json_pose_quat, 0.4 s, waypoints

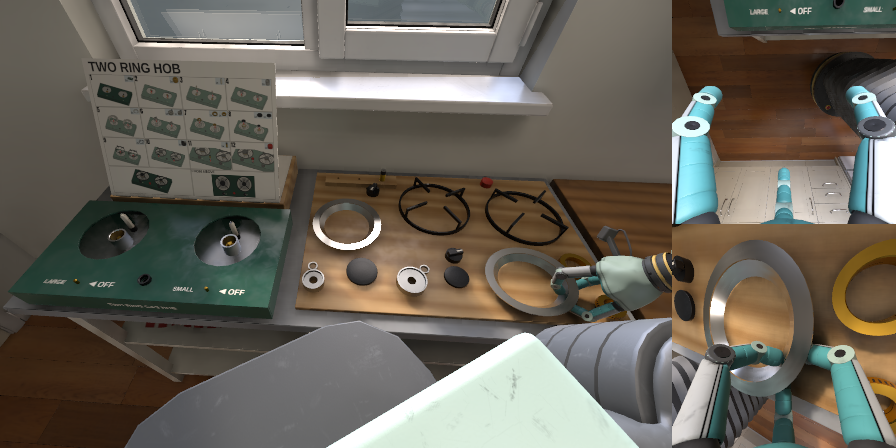R 152 -564 20, 38 28 -88, -71 -52 -47, 0, tips 0 -9 131, 5 3 130, -5 2 131. L 419 369 286, 0 0 -100, 0 -100 0, 142, tips 0 82 147, 71 -41 147, -71 -41 147. Base. Head -25 49. Camera 93 -34 559, 60 -28 -75, -43 -90 0
{"right": {"position": [0.152, -0.564, 0.020], "rotation": [0.217, -0.863, 0.442, -0.112], "gripper": 0.000, "thumb": [0.000, -0.009, 0.131], "index": [0.005, 0.003, 0.130], "middle": [-0.005, 0.002, 0.131]}, "left": {"position": [0.419, 0.369, 0.286], "rotation": [0.000, 1.000, 0.000, -0.001], "gripper": 0.142, "thumb": [0.000, 0.082, 0.147], "index": [0.071, -0.041, 0.147], "middle": [-0.071, -0.041, 0.147]}, "base": [0.000, 0.000, 0.000], "head": [-0.443, 0.849]}

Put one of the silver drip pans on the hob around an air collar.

{"right": {"position": [0.154, -0.563, 0.039], "rotation": [0.300, -0.838, 0.430, -0.154], "gripper": 0.014, "thumb": [0.000, 0.007, 0.118], "index": [-0.017, -0.009, 0.108], "middle": [0.018, -0.009, 0.107]}, "left": {"rotation": [0.001, 1.000, 0.000, -0.001]}}
